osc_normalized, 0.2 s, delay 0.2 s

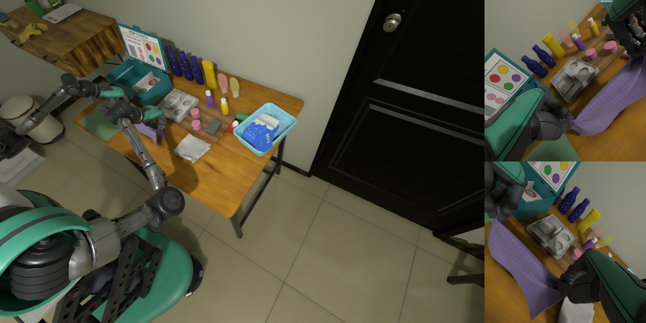R 557 36 834, 0 1 -100, 99 14 0, 0, tips 15 43 124, 21 49 125, 2 51 126, -12 47 122, -28 49 109. L 575 225 834, 0 0 -100, -95 30 0, 0, tips 14 -45 124, 23 -54 126, 3 -51 125, -13 -47 122, -28 -49 109. Base. Camera 227 -613 1528, 42 30 -86, 48 -87 -7

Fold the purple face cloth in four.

[0.131, -0.012, 0.035, -0.001, -0.008, -0.001, 1.00, 0.000, 0.000, 0.000, 0.000, 0.000, 0.000, 0.000, 0.000, 0.000, 0.000, 0.000, 0.000, 0.000, 0.000, 0.000, 0.128, -0.010, 0.030, 0.000, 0.000, 0.000, 0.99, 0.000, 0.000, 0.000, 0.000, 0.000, 0.000, 0.000, 0.000, 0.000, 0.000, 0.000, 0.000, 0.000, 0.000, 0.000, 0.000, 0.000, 0.000]
